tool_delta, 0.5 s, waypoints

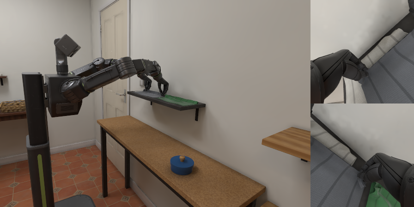R 54 186 1258, 0 100 0, 82 0 57, 0, tips 13 36 104, 14 48 105, 2 40 106, -11 38 102, -23 39 92. L -53 185 1412, 0 100 0, -82 0 -57, 0, tips 13 -29 105, 18 -41 105, 5 -41 106, -11 -38 103, -23 -40 92. Base. Camera 519, 1 20 98, 100 -3 0

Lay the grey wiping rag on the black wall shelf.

R499500500t504527485i503483492m502492495r500502501l499502500 L500500501t503468485i497515493m499508495r500498500l500499500 B500500500
